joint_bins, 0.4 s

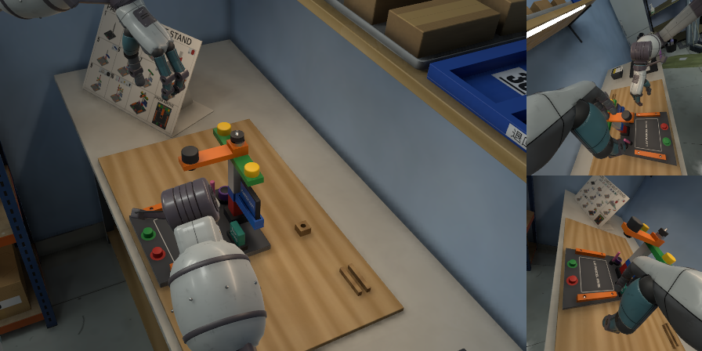R joints 76 28 -60 126 50 -83 27, 542 97 147, 0 -1 -100, 58 82 0, 38, tips 21 18 153, 21 98 154, 9 54 93. L joints 138 82 -92 118 117 -73 -21, 543 336 405, 1 -1 -100, -50 86 -1, 59, tips 21 -18 153, 30 -98 154, 6 -98 155. Torso joints 483. Base. Camera 268 -699 1057, 35 67 -65, 90 -44 3

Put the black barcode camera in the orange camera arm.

128 129 129 131 128 126 131 81 128 128 128 128 128 128 128 128 128 128 128 128 128 128 127 128 128 128 128 128 128 128 128 128 128 128 128 128 128 128
